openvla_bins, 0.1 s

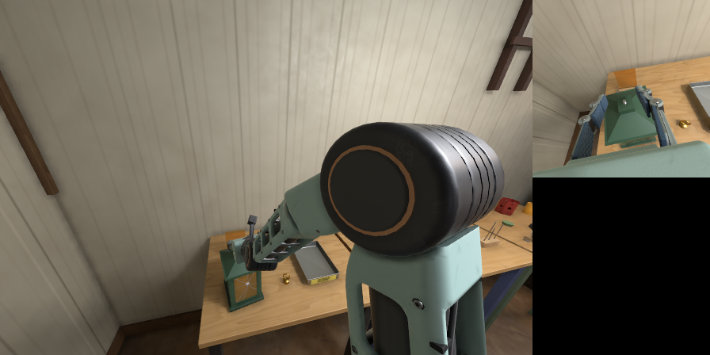R -97 245 680, -30 22 93, 93 -14 34, 64. Base. Camera 784, 0 -93 -37

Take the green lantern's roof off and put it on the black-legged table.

127 134 133 128 128 128 118 128 128 128
